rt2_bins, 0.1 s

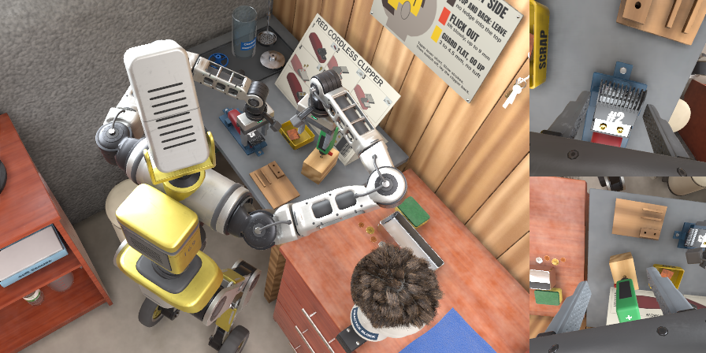R 380 -181 279, 0 0 -100, 9 100 0, 72. L 433 36 53, 0 0 -100, -91 41 0, 68. Base. Camera -422 -445 1383, 47 24 -85, 52 -85 5

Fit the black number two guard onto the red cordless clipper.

0 128 128 128 128 128 128 88 128 128 128 128 128 128 88 128 128 128
